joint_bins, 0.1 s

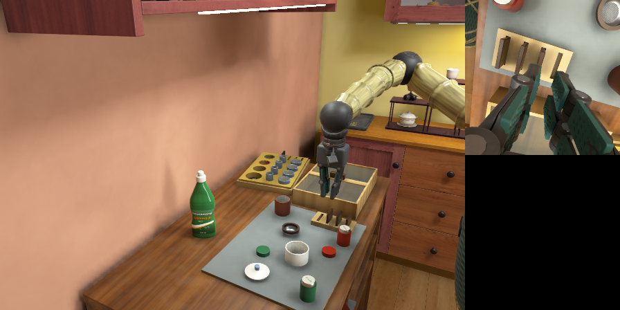R joints 114 39 76 127 106 81 -8, 544 -54 875, -1 -1 -100, 100 3 -1, 16. Torso joints 462. Camera 224 939 1408, 52 -77 -38, -83 -55 -2

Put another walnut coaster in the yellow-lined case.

126 127 127 129 125 126 130 36 128
